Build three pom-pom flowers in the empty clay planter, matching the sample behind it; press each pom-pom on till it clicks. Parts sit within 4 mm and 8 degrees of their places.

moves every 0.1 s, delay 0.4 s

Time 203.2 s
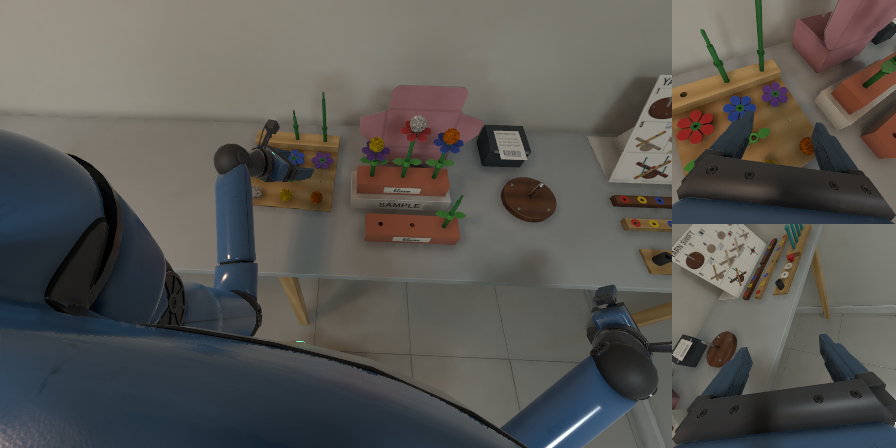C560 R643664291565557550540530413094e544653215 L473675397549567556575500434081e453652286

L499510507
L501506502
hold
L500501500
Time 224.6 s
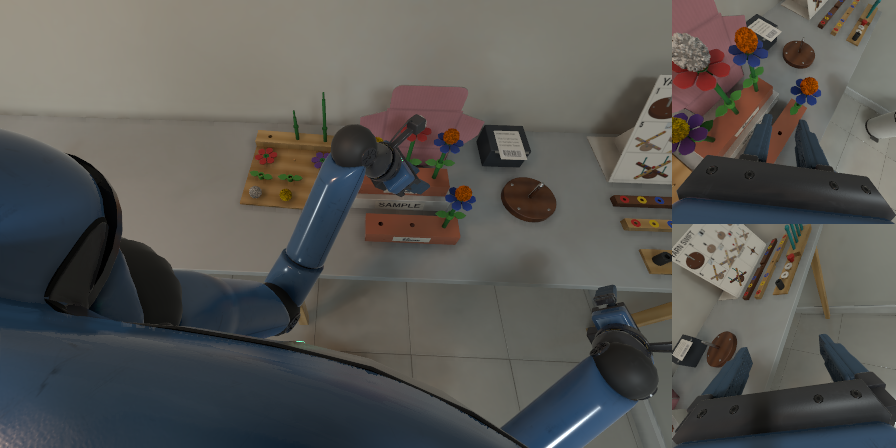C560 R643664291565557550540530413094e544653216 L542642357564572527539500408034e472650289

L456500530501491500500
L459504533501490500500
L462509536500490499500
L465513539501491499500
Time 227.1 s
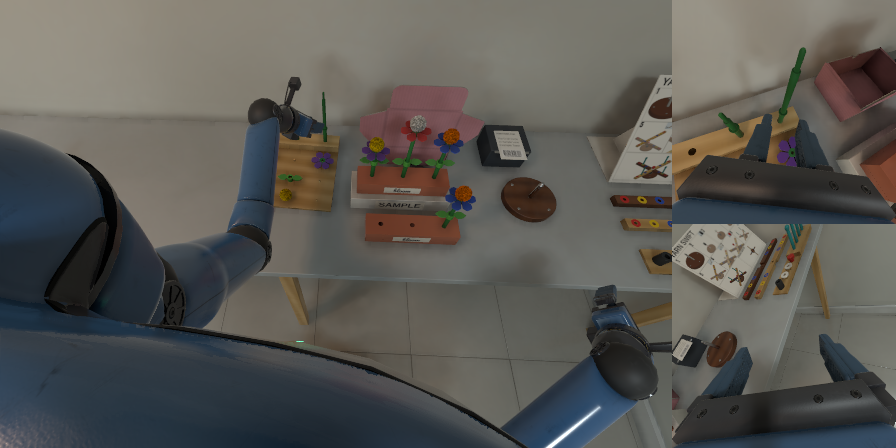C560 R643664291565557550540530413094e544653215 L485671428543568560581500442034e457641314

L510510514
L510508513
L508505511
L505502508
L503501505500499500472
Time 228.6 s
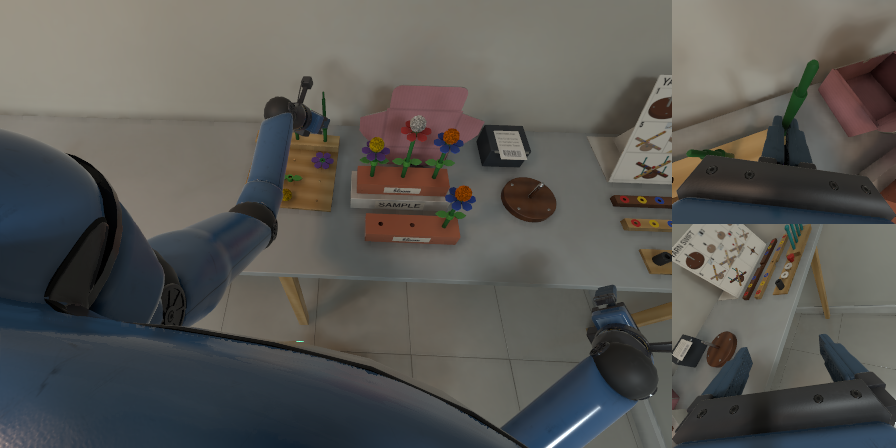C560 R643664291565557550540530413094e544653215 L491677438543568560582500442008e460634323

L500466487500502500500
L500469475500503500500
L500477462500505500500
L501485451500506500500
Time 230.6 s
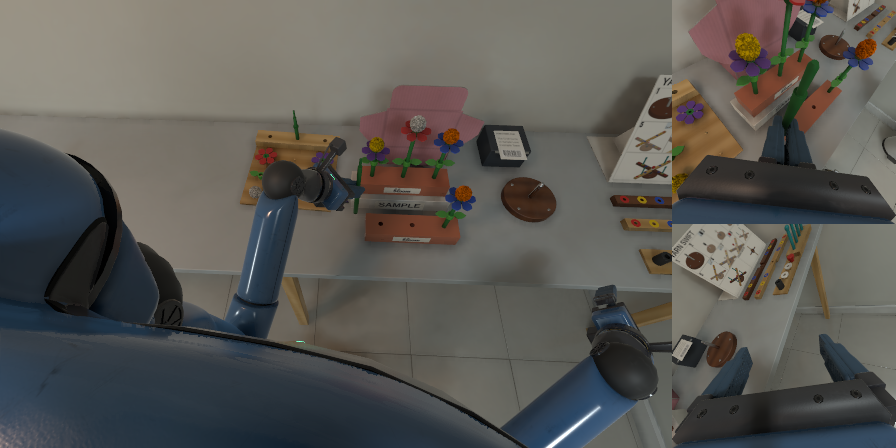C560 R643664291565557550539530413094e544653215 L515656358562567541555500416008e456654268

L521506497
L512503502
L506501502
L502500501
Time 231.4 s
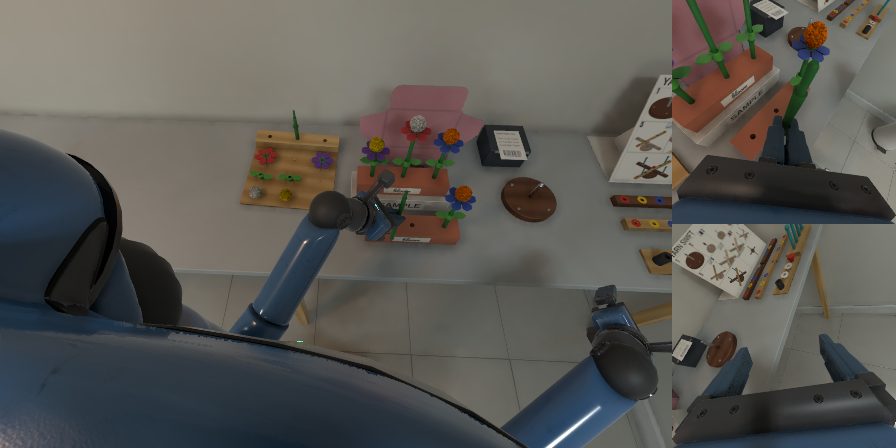C560 R643664291565558550539530413094e543653215 L536663345566567534546500411008e455654265

L508501506
L517502512
L523503517
L526503519
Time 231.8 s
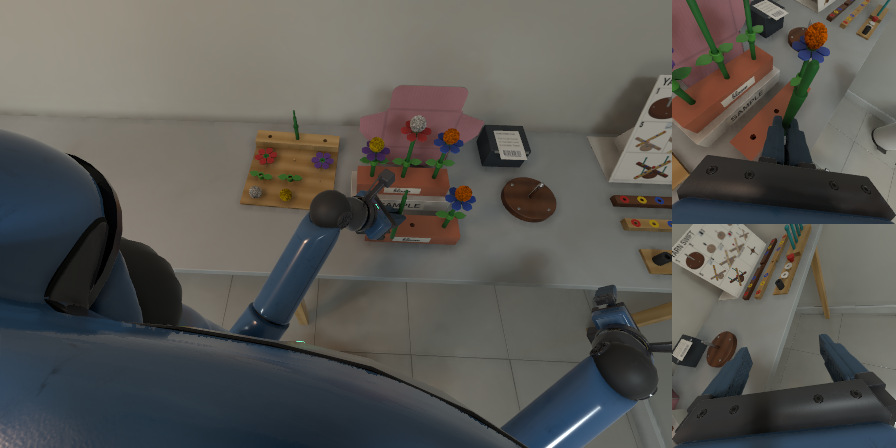C560 R643664291565557550540530413094e544653215 L537662345566567535546500411008e455654265

L526504519
L522505517
L512506509
L503508502
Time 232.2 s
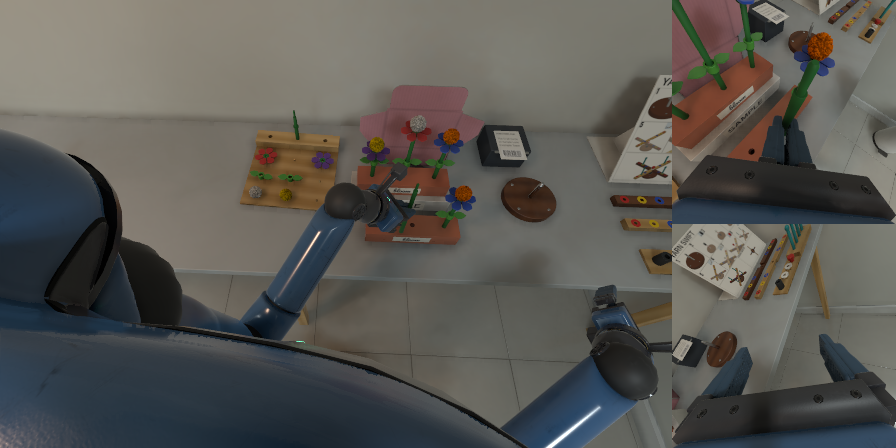C560 R643664291565557550540530413094e544653216 L544664351566567534546500411008e459654271

L500508500
L500507500
L500505500
hold
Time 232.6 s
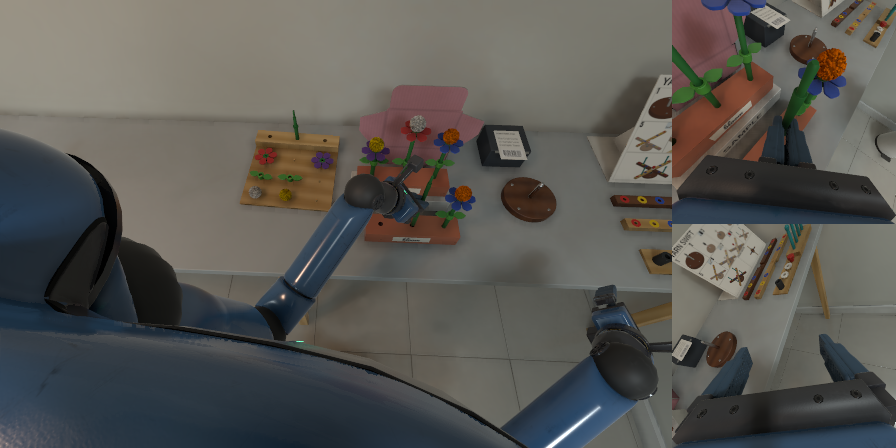C560 R643664291565558550539530413094e543653215 L552666357566567535546500411008e465653278

hold
hold
hold
hold
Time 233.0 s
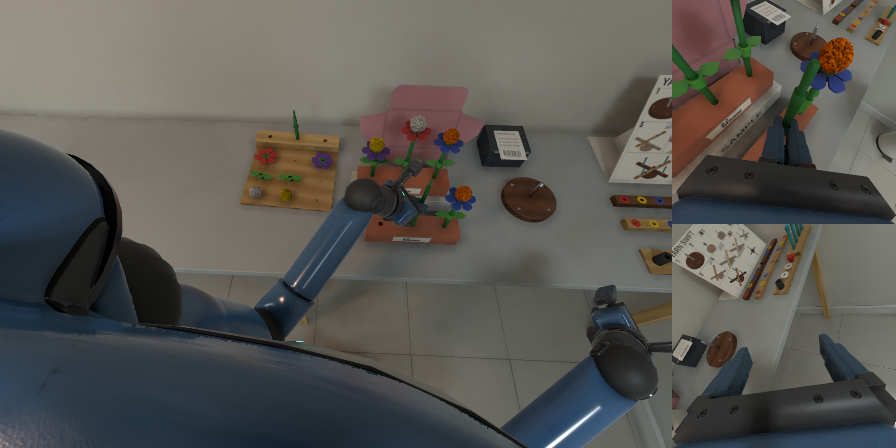C560 R643664291565557550540530413094e544653215 L552669357566567535546500411008e465653277

L500505500
L500510500
L500512500
L500511500500500500525
L500506500
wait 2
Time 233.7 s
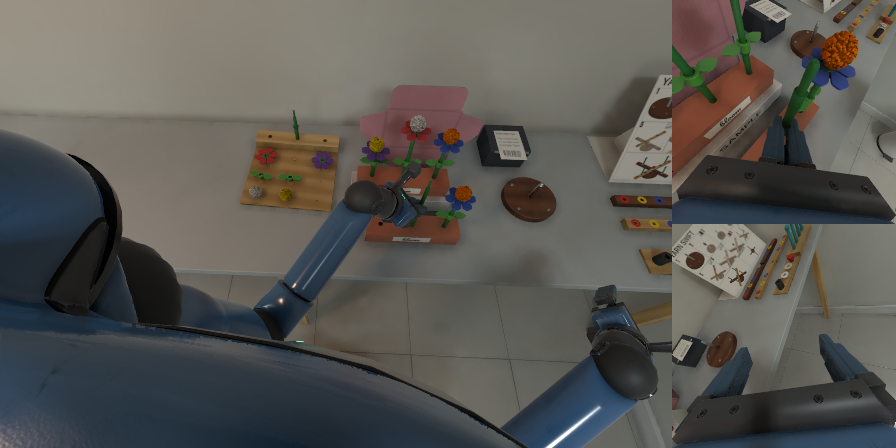C560 R643664291565557550540530413094e544653215 L552671357566567535546500411008e465653277

L500500500
hold
hold
hold
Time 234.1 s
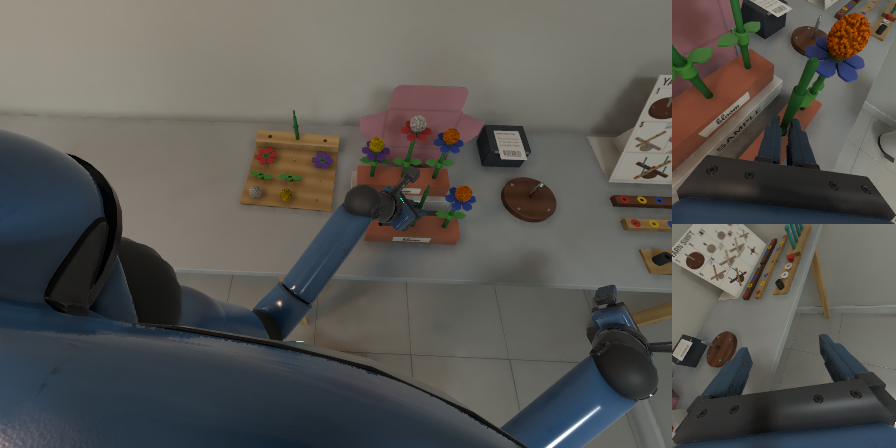C560 R643664291565557550540530413094e544653215 L552674357566567535546500411014e464653276

hold
hold
hold
hold
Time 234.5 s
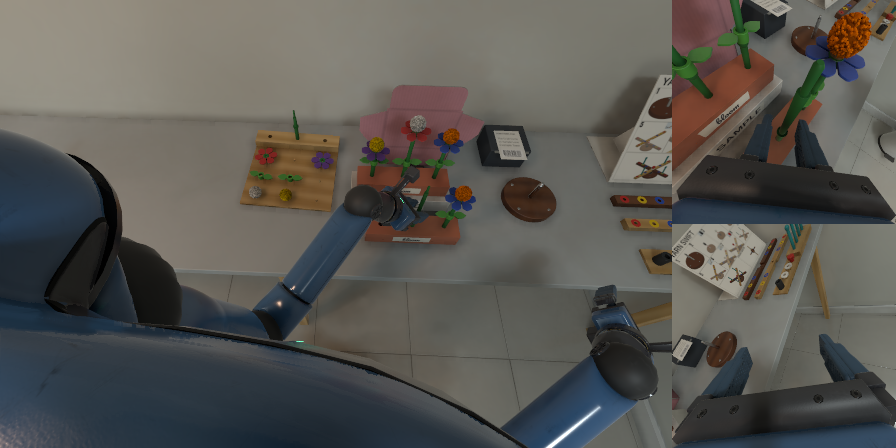C560 R643664291565557550540530413094e544653215 L552674357566567535546500411033e464653276

hold
hold
hold
hold
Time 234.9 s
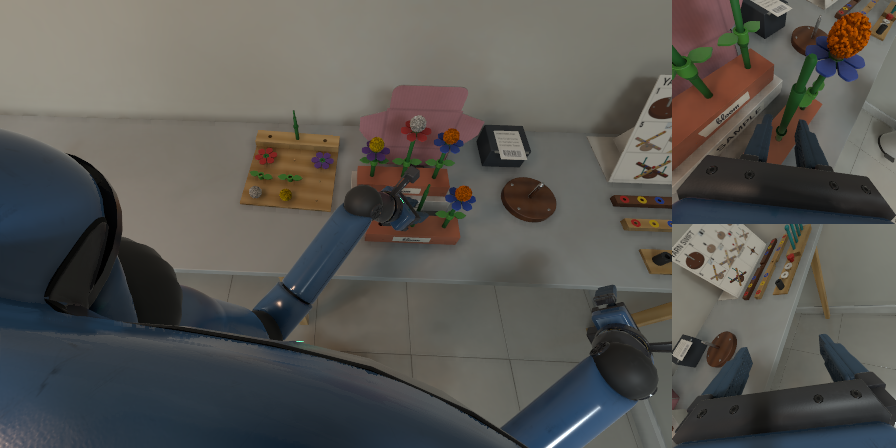C560 R643664291565557550540530413094e544653215 L552674357566567535546500411033e464653276

L490495495
L478489489
L465486486
L456485488500501500500
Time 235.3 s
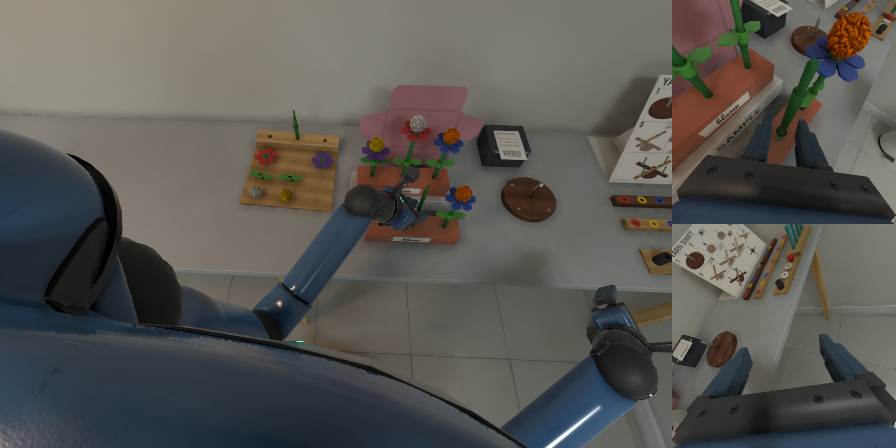C560 R643664291565557550540530413094e544653215 L552674357566567535546500411033e464653276

L453491500499503500500
L453499514499505501500
L454505524499506502500
L455507528499506502500
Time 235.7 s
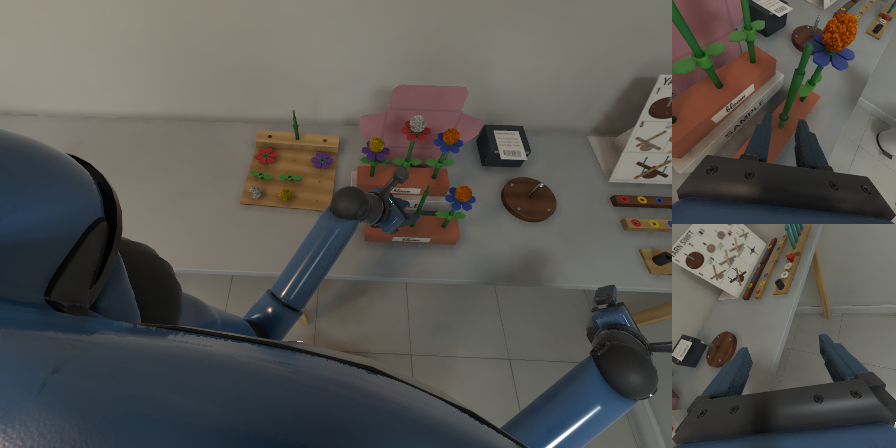C560 R643664291565558550540530413094e543653215 L543670353566567535546500411033e459654271

L455507528500506502500
L454507527500506502500
L454507527499506502500
L455507528499506502500
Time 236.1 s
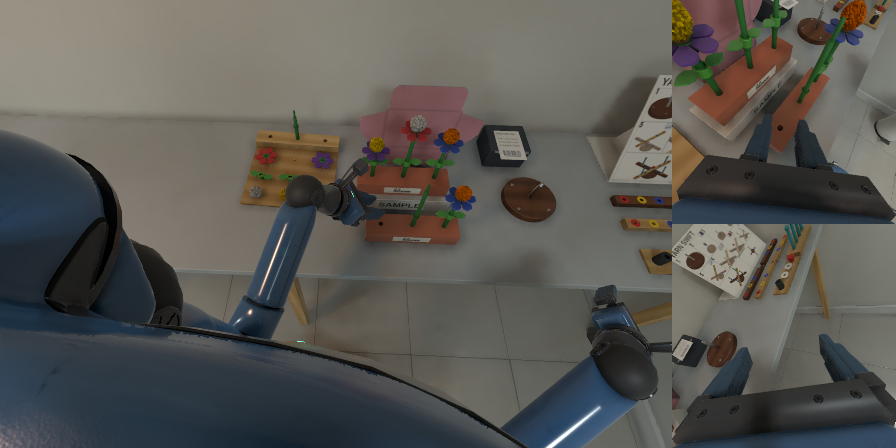C560 R643664291565557550540530413094e544653216 L522669357567568530540500409033e457654269

L456507528500506502500
L455507527500506502500
L455506527499506502500
L455506527499505502500
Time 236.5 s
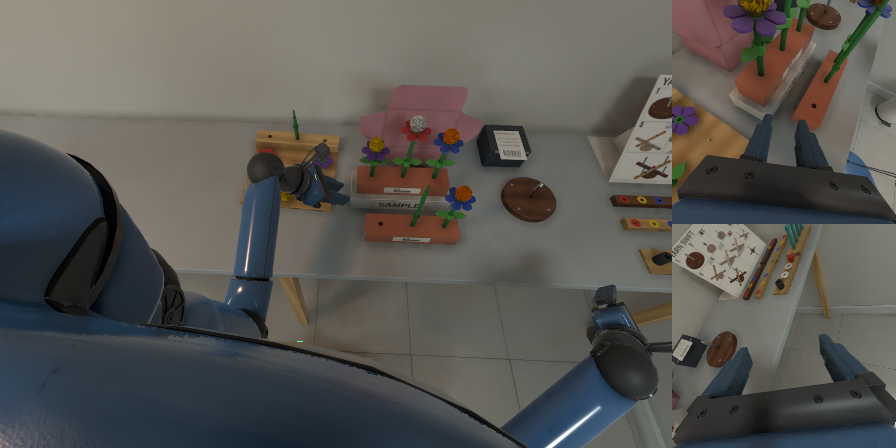C560 R643664291565557550540530413094e544653216 L502672369568570523531500405033e457653279

L455506527500505502500
L455507527500506502500
L456508527500506502500
L458511526500505502500
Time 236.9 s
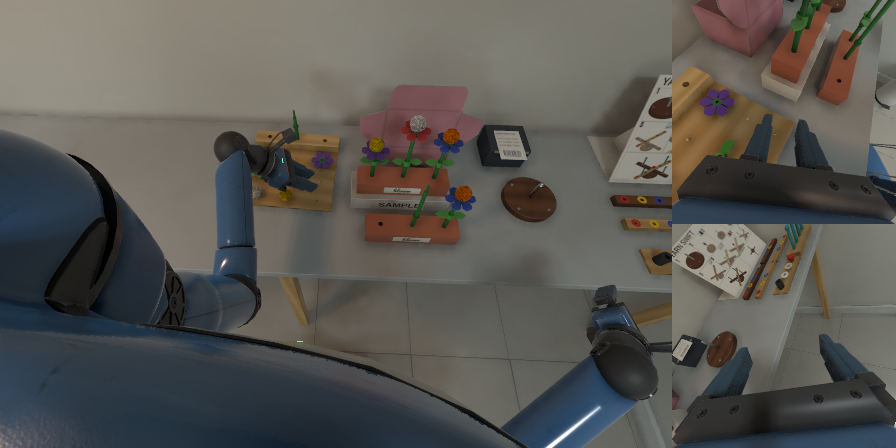C560 R643664291565557550540530413094e543653215 L485675380569571516523500403033e452650294

L469516521500504502500
L481519514500503502500
L492516507
L499510503
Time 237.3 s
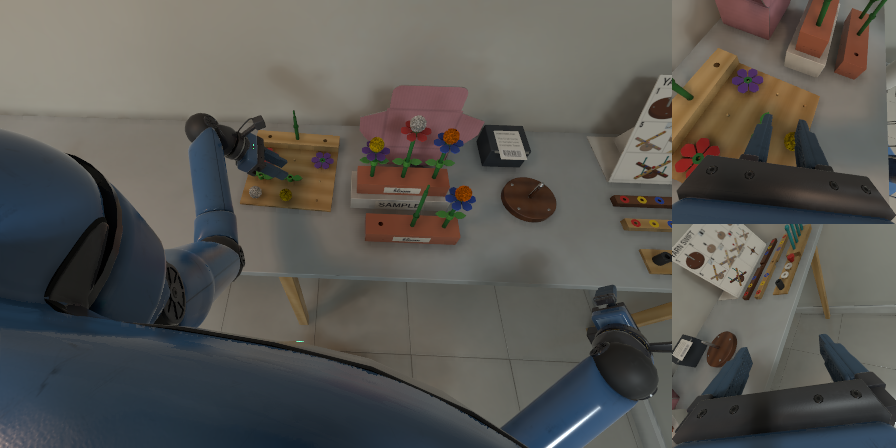C560 R643664291565557550540530413094e544653215 L462678393568572509513500401033e443641311

L502506501
L502503500
L501501499
hold
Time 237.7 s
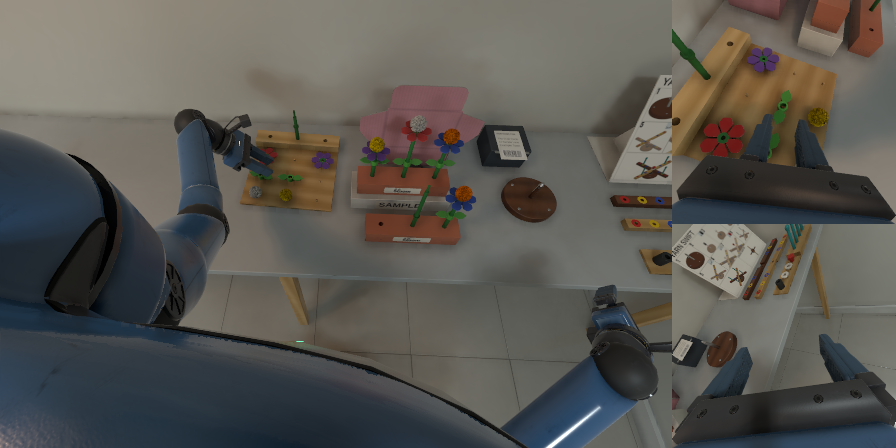C560 R643664291565557550540530413094e544653215 L453686400568574505508500400033e438633321

L500500500
hold
hold
hold
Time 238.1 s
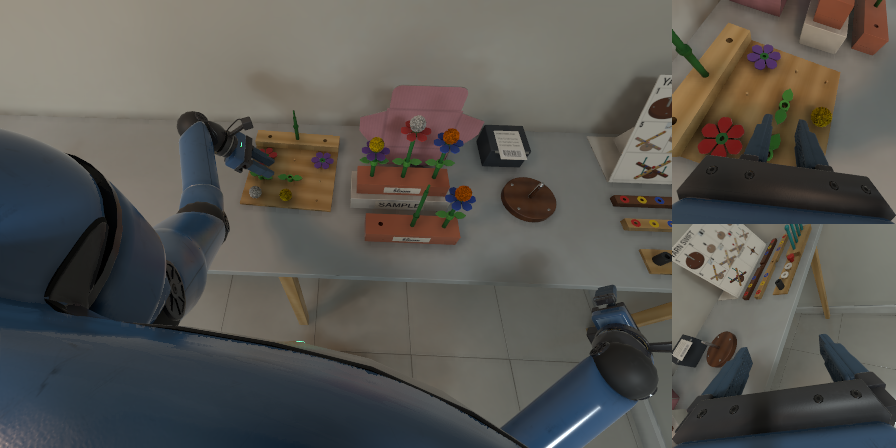C560 R643664291565557550540530413094e544653215 L453687400567574506509500400033e438633321

hold
L510503501
L521506501
L528508502
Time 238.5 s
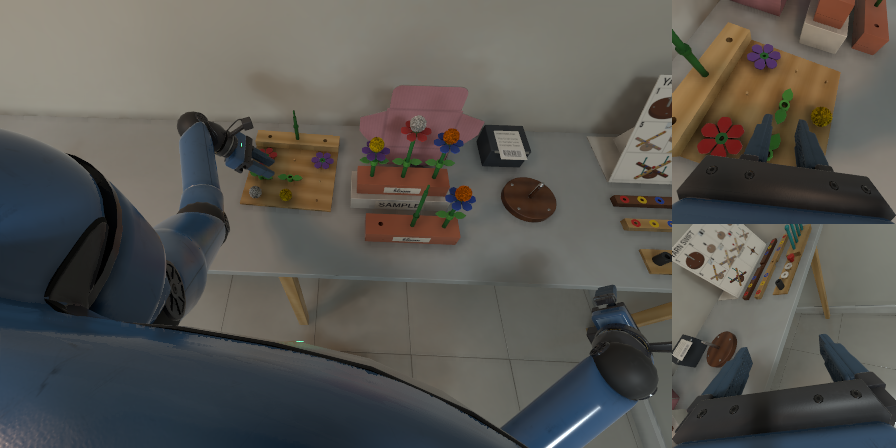C560 R643664291565557550540530413094e544653215 L453687400567574506509500400033e438633321

L529510503
L522515502
L513517501
L505514501
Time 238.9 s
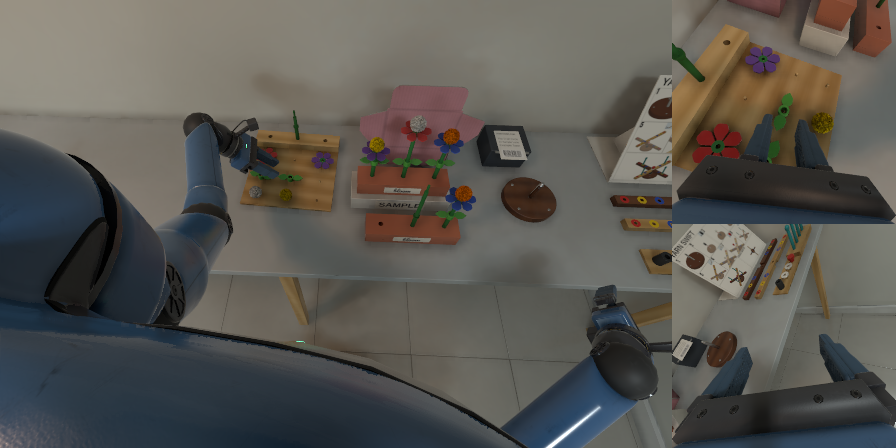C560 R643664291565557550540530413094e544653215 L458689401567574506508500400033e440634321

L501509500500500500496
L499505500
L500503500
L500501500501500500496
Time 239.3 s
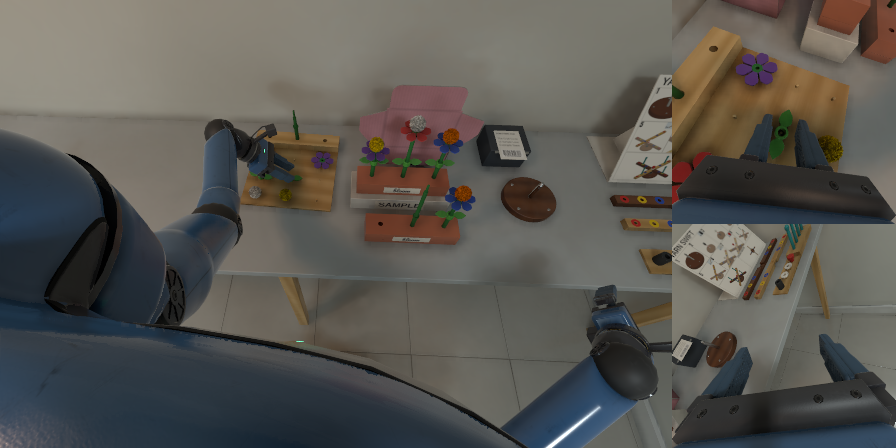C560 R643664291565558550539530413094e543653215 L466694401567574506509500400033e443634322

L500500499500500500496
L500500499500500500496
L500500500500500500496
L500500500500500500496
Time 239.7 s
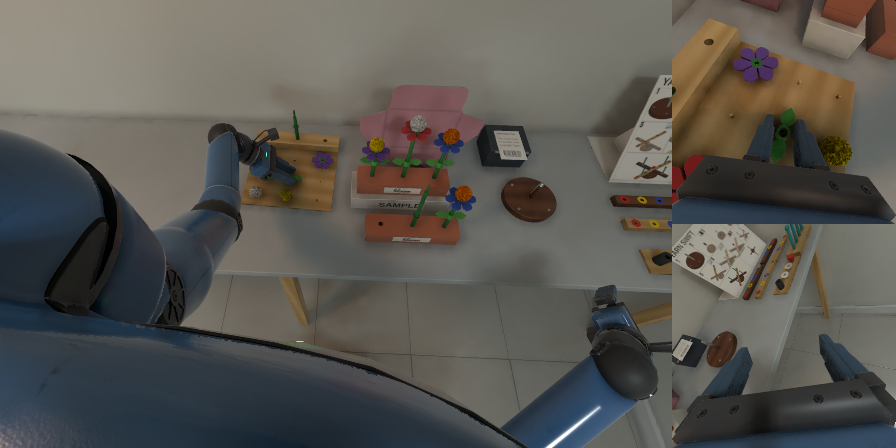C560 R643664291565557550540530413094e544653215 L467698402567574505508500400029e444633323

L500499500500500500496
L500499500500500500496
hold
L500500500500500500496
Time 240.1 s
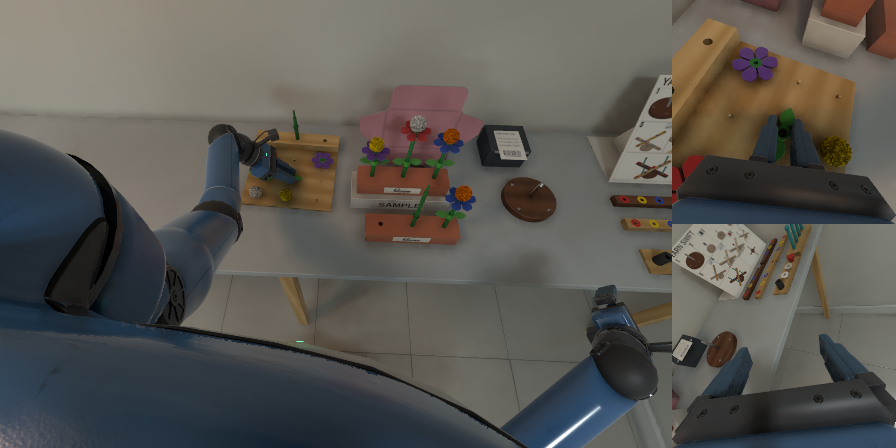C560 R643664291565557550540530413094e544653215 L468698402567574506508500400021e444633323

L500498500
L500490500
L500481499
L502473497
L506467495
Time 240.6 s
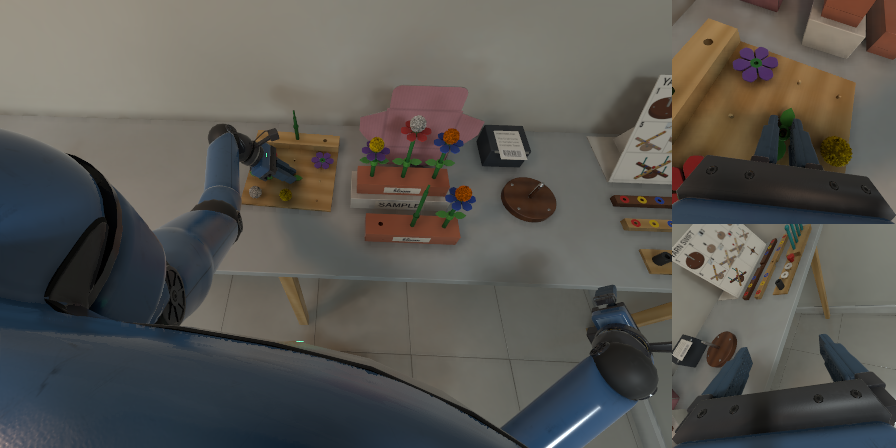C560 R643664291565557550540530413094e544653215 L468698402567574506508500400019e444633323

L515466489
L523468483
L530471477500500499500
L534474474500499499500
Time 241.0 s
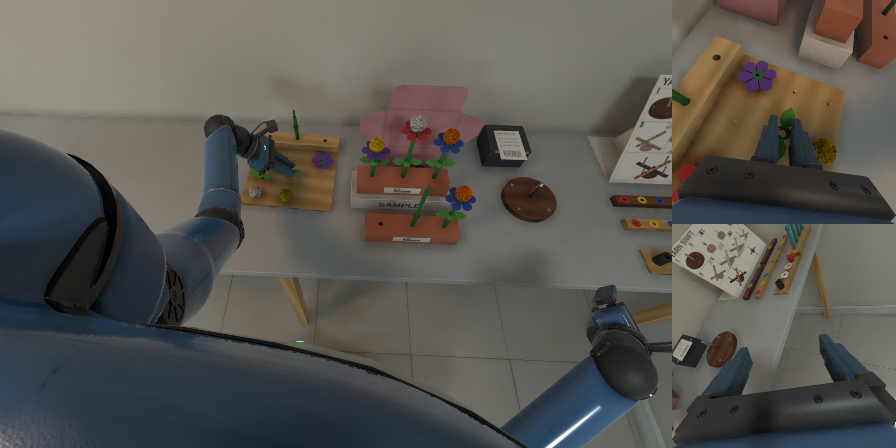C560 R643664291565557550540530413094e544653215 L468690401567574506509500400019e444635320

L536475473
L537475473
L536476473
L536476473
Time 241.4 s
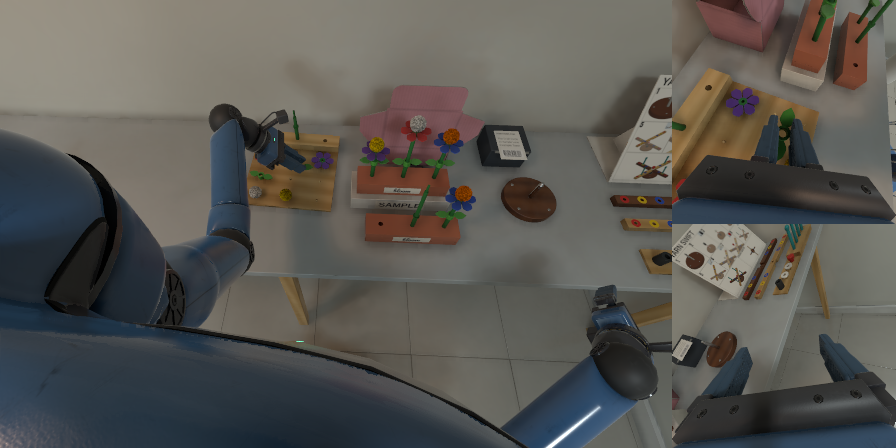C560 R643664291565557550539530413094e544653215 L479675393567574507509501400019e449641312

L536476473
L536475473499499499500
L535475473
L535475474500500500500
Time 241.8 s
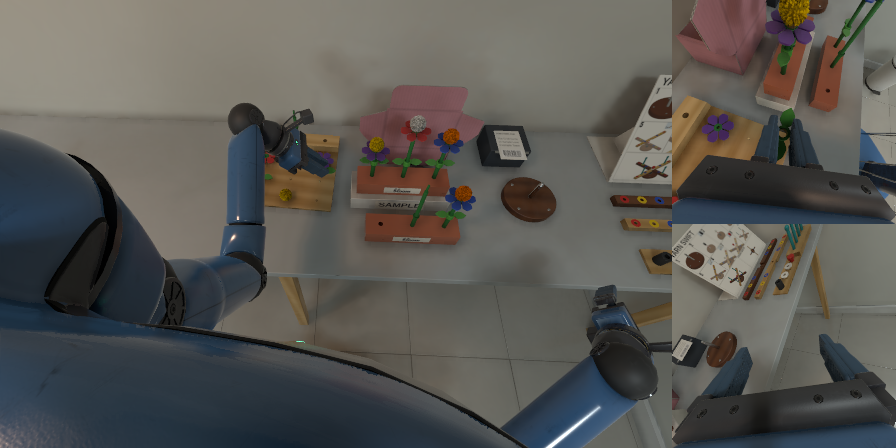C560 R643664291565557550539530413094e544653215 L495664381567574507510501400019e455647302

L536476474500500500500
L536476474
L537478475
L537480478
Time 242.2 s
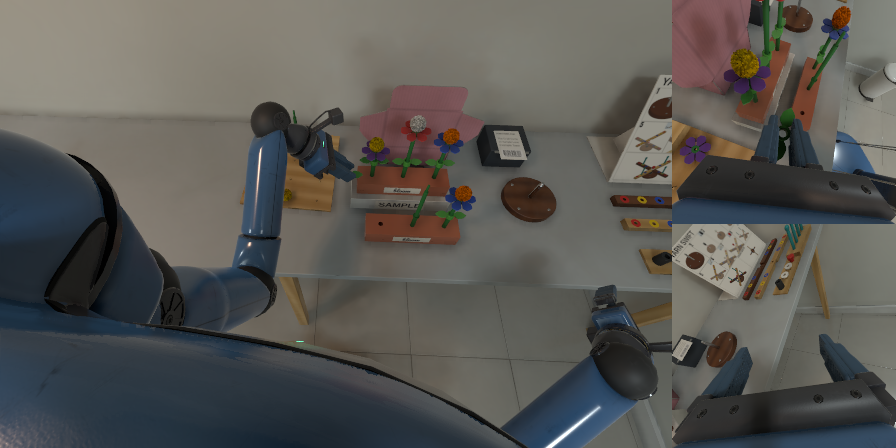C560 R643664291565557550539530413094e544653215 L509654371567574507511500401019e460649297

L533486485500499499500
L527494492
L517499497
L509500500
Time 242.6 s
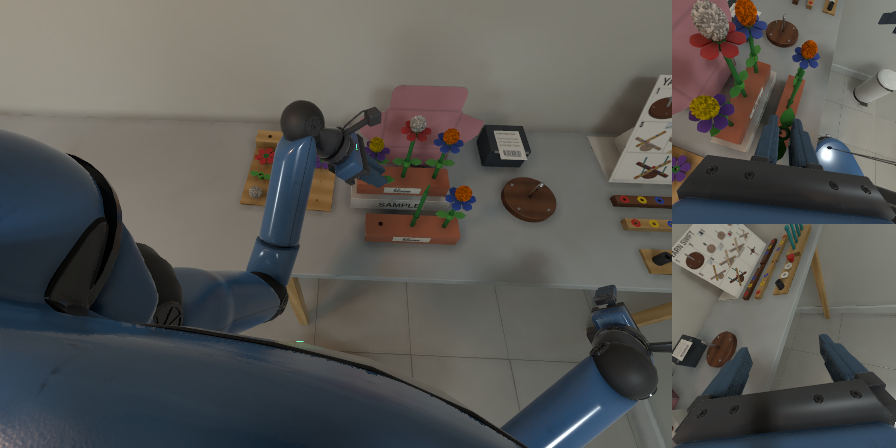C560 R643664291565557550539530413094e544653215 L525644359567574508511500401019e465649295

L505500501
L503500500
L501500500
hold
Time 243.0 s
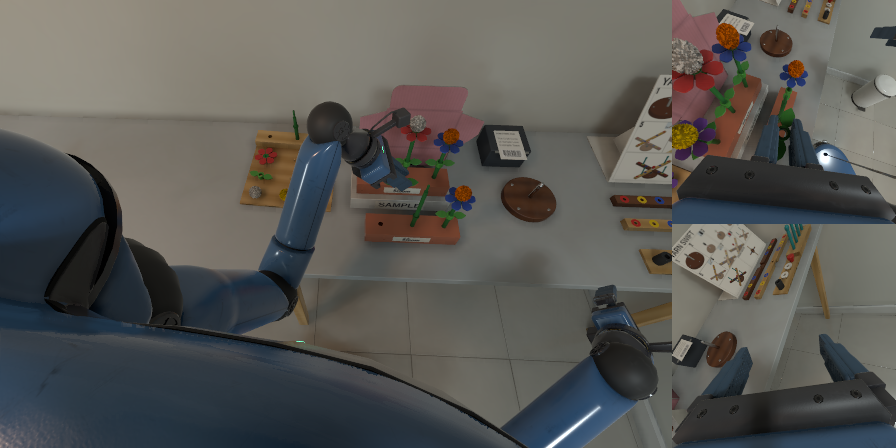C560 R643664291565557550539530413094e543653215 L537641355567574508512500401019e470648295

hold
L510500501500500501500
L522501502500500502500
L530502503500500502500
L531502504500500502500
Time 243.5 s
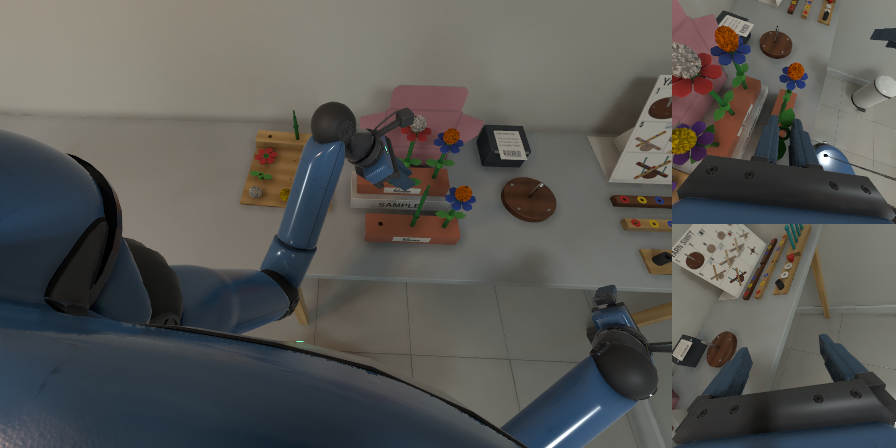C560 R643664291565557550540530413094e544653215 L539641355567573508512500401019e471648295

L524505503
L514508501500500501500
L505511500
L501513500
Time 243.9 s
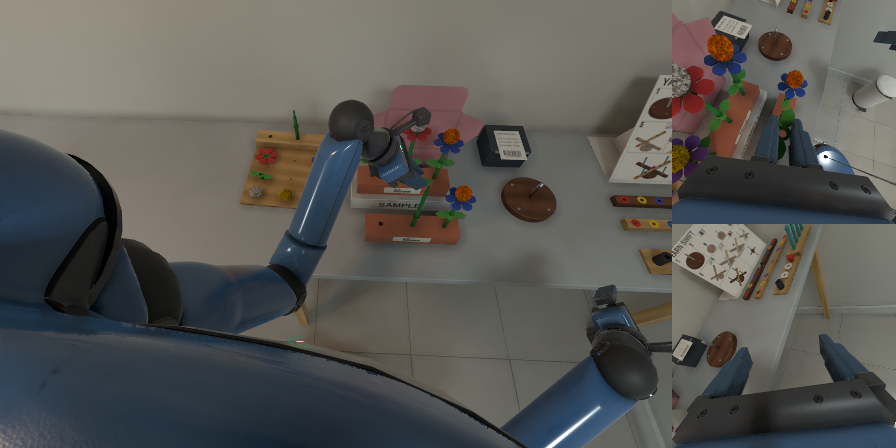C560 R643664291565557550540530413094e544653215 L545641356566575508512500401019e475646298

L499515500
L500517500
L500522500
L500529499
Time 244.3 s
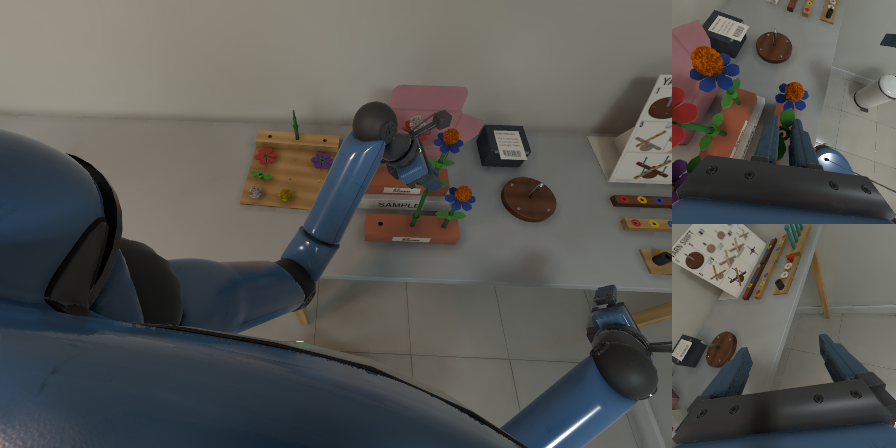C560 R643664291565558550539530413094e543653215 L554645357564576508512500401019e478645298

L499533499
L499534500
L500534500
L500533500
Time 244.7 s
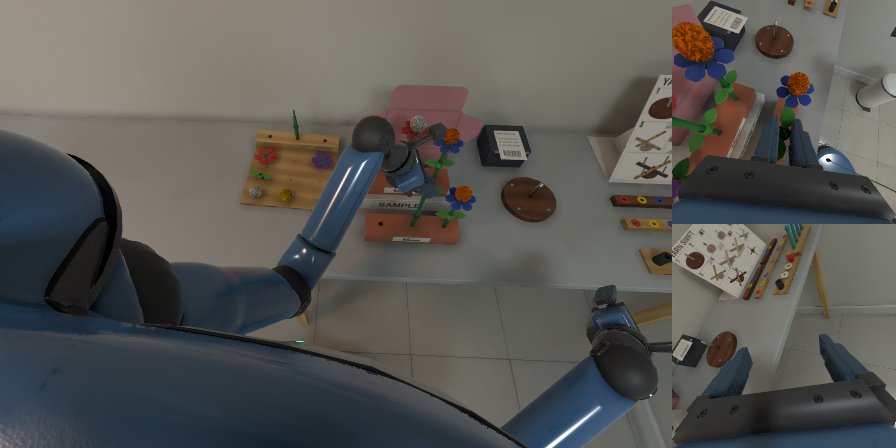C560 R643664291565557550540530413094e544653215 L554653357564576508512500401019e476647295

L500526500
L499517500
L499508499
hold
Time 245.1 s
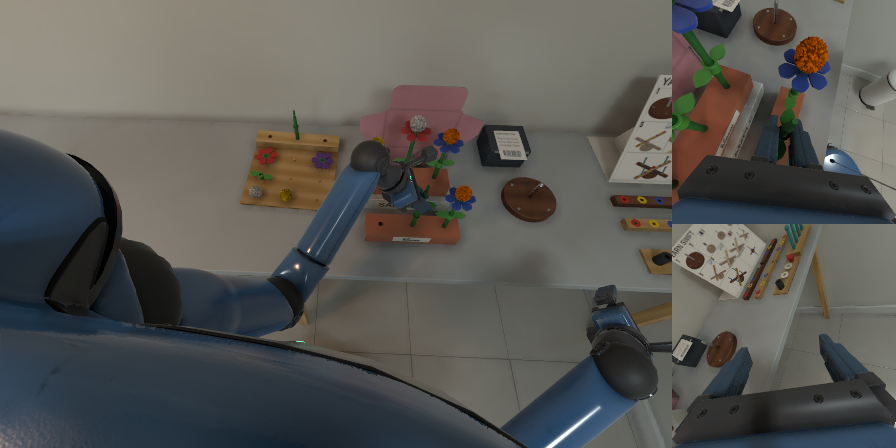C560 R643664291565557550540530413094e544653215 L554668357564576508512500401019e473649290

hold
hold
L501500500500500500516
hold
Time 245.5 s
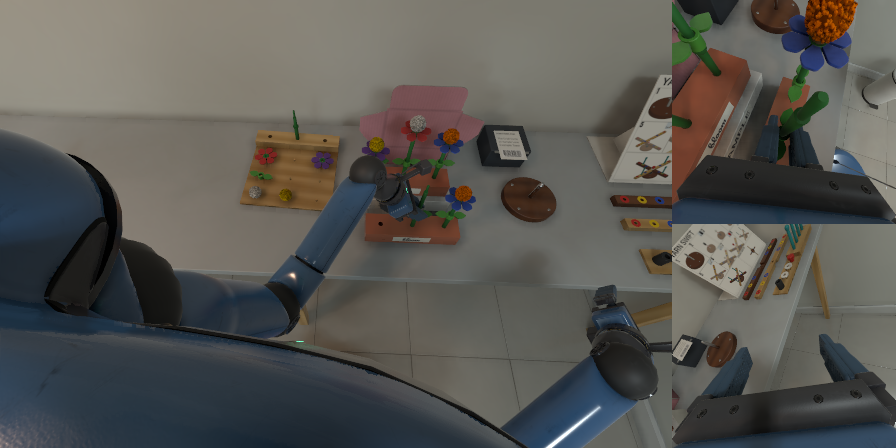C560 R643664291565557550540530413094e544653215 L554676357564576508512500401019e471650288

hold
hold
hold
hold
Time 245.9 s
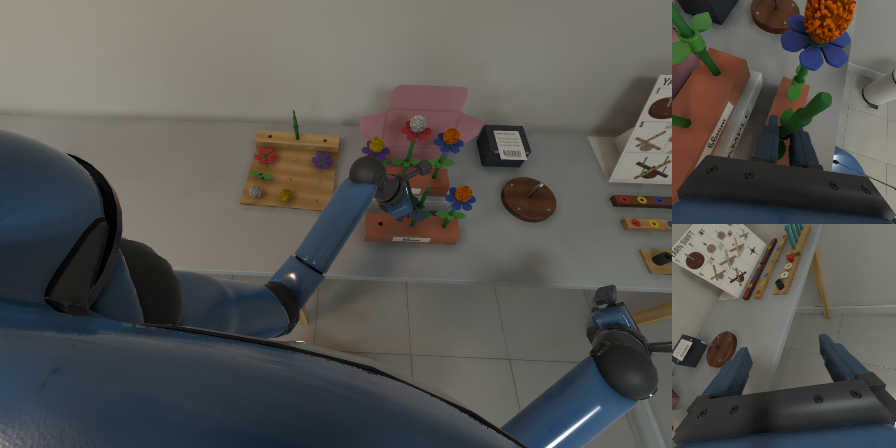C560 R643664291565557550540530413094e544653215 L554676357564576508512500401019e471650288

hold
hold
L489495499
L476489498
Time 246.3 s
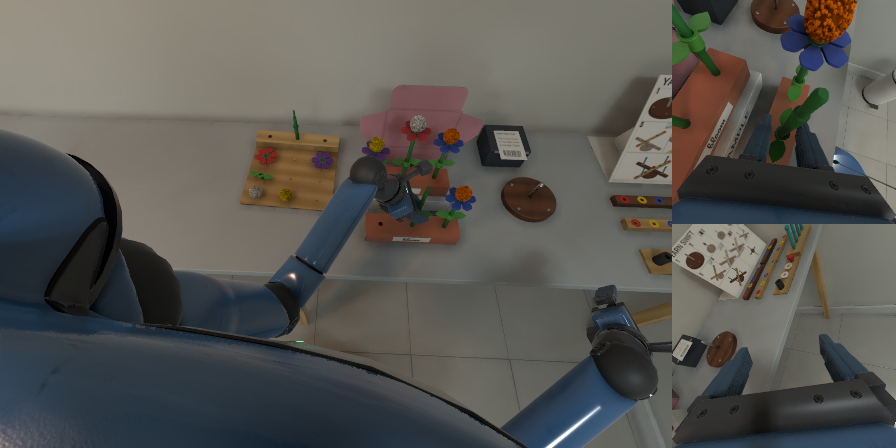C560 R643664291565557550540530413094e544653215 L554677357564576508512500401035e471650288

L464485497
L456483497500499500540
L452484502500497499540
L451487508500495499540
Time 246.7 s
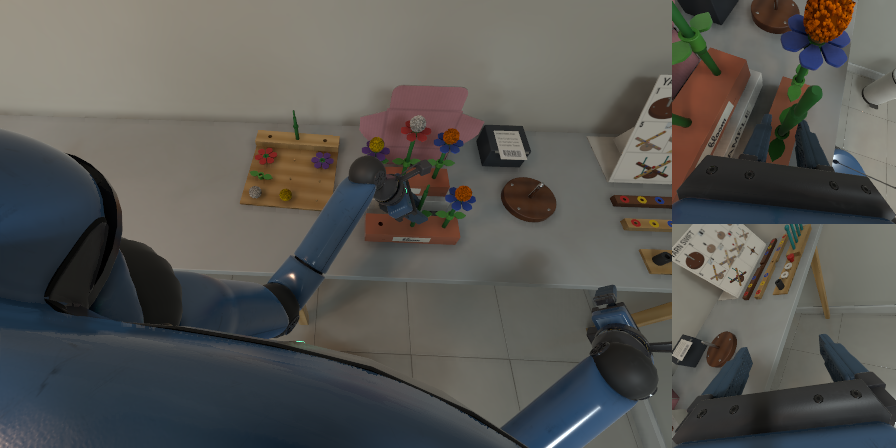C560 R643664291565558550539530413094e543653215 L552676356564576508512500401035e470650288

L450489512500494499540
L450491514500493500540
L451494518500492499533
L452497521500492499500
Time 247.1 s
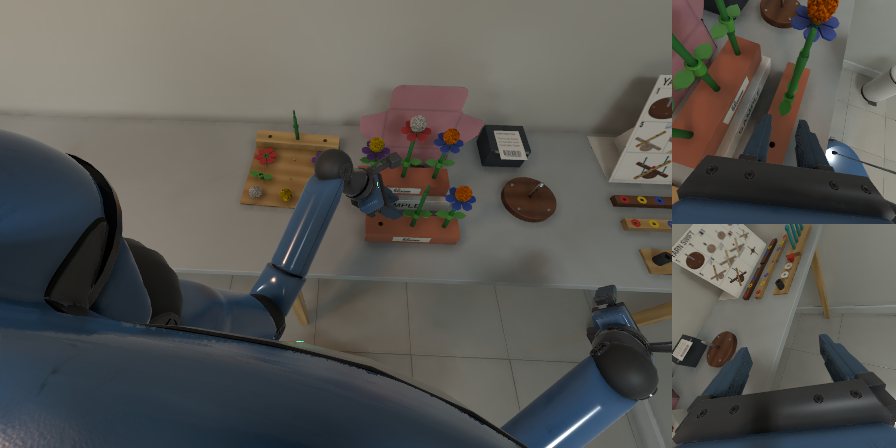C560 R643664291565557550540530413094e544653216 L534669356565576510514500401035e464652283

L453500524500492499500
L455503527500493499500
L456505529500493500500
L456506529501492500500
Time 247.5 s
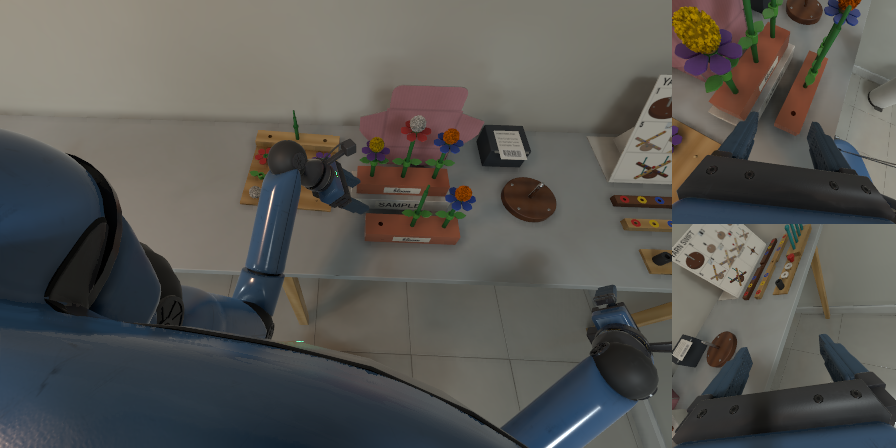C560 R643664291565557550540530413094e544653215 L512665362565574517525500403076e459653281

L457507530501492499500
L458509531501492499500
L459509532501492499500
L459510532500492500500
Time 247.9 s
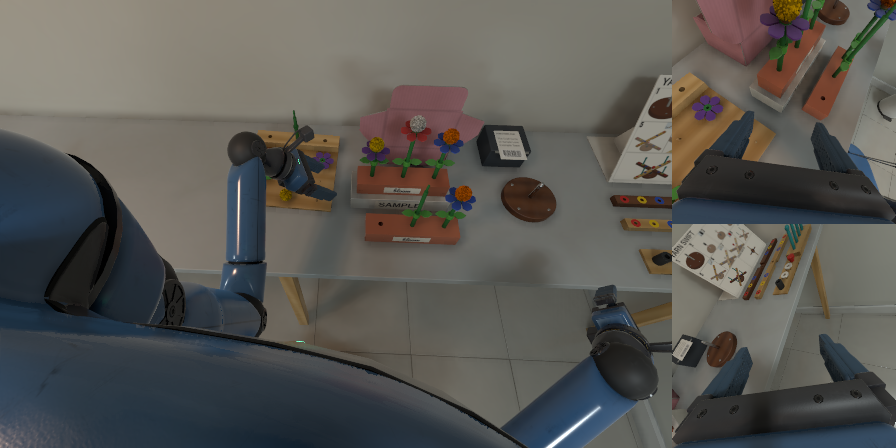C560 R643664291565557550540530413094e544653215 L492666374564573524535500406081e455652286

L459510532500492500500
L459510532501492499500
L459510532501492499500
L460511532501492500500
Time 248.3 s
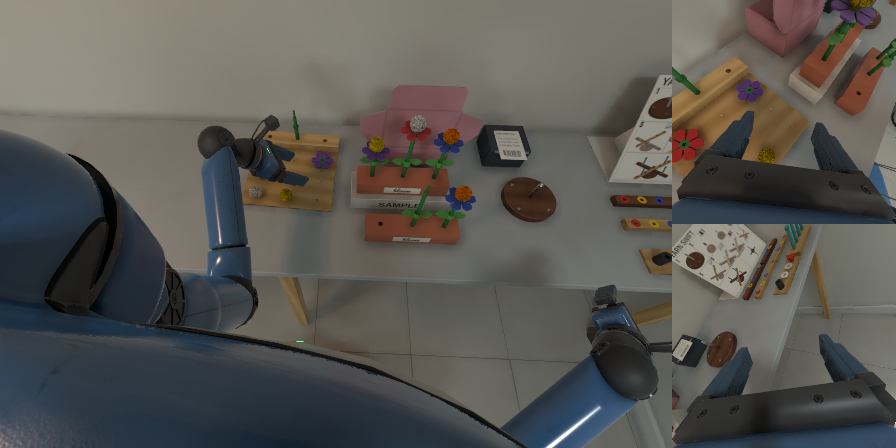C560 R643664291565557550540530413094e544653216 L473669387562572532546500411081e450650293

L461513533501492500500
L464515531501492500500
L475518525501494500500
L487519517501496500500
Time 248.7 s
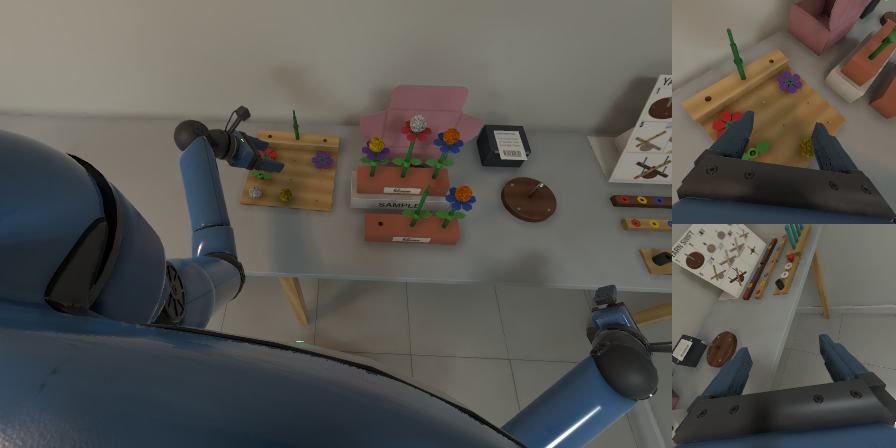C560 R643664291565557550540530413094e544653215 L455674401559571539556499417081e444645303

L496515509
L500509504
L501505502
L501502501
